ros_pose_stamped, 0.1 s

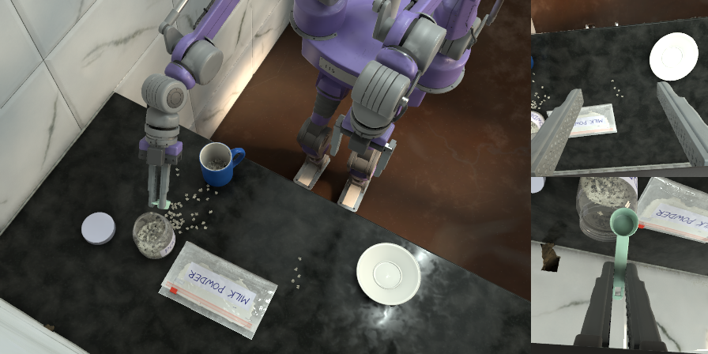R 721 -200 186, 65 22 -73, -30 95 3, 11. L 511 142 356, 0 0 -100, 0 100 0, 80. Camera 1043 224 1346, -38 -20 -90, -49 87 1
right_pose: {position: {x: 0.7213, y: -0.2005, z: 0.1860}, orientation: {x: -0.137, y: 0.920, z: 0.068, w: 0.362}}
right_gripper: {position: 0.0111}
left_pose: {position: {x: 0.5111, y: 0.1425, z: 0.3556}, orientation: {x: 0.000, y: 1.000, z: 0.000, w: 0.000}}
left_gripper: {position: 0.0800}

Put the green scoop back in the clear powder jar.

right_pose: {position: {x: 0.7608, y: -0.2064, z: 0.1796}, orientation: {x: -0.080, y: 0.949, z: 0.031, w: 0.304}}
right_gripper: {position: 0.0000}
left_pose: {position: {x: 0.5114, y: 0.1425, z: 0.3558}, orientation: {x: 0.000, y: 1.000, z: 0.000, w: 0.000}}
